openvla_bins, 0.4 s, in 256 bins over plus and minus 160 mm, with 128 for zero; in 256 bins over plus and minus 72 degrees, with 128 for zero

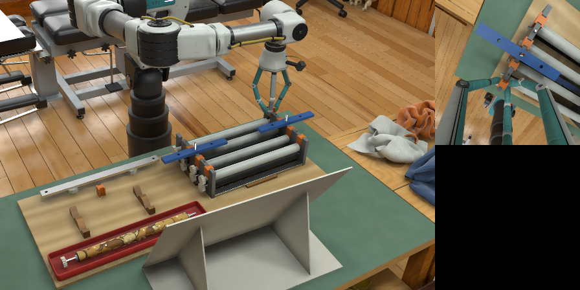R 150 -102 1634, -4 81 58, -86 27 -44, 9, tips 0 -23 200, 5 2 198, -4 2 198. Base. Camera 958, 4 -81 -58

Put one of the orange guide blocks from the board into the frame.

128 133 132 128 128 128 12 128 128 128 128 128 128 128 128 128 128 128 128
